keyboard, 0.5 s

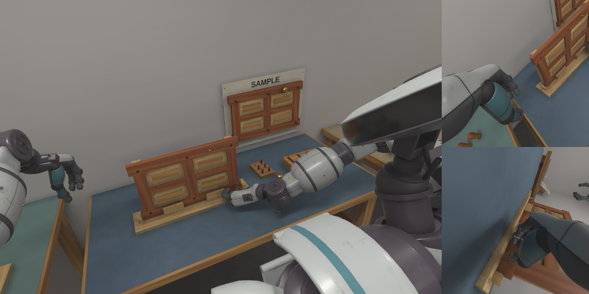R -8 762 904, -33 35 88, -93 6 -37, 21, tips 23 37 154, 33 77 155, 9 78 154. L -513 474 617, 0 100 0, 8 0 -100, 37, tips 22 -29 153, 33 -86 155, 9 -86 155. Base. Camera 1610, -4 50 87, 100 9 0

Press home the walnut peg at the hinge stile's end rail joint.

R> a2 f1 w7 x3 thumb -2 2 -1
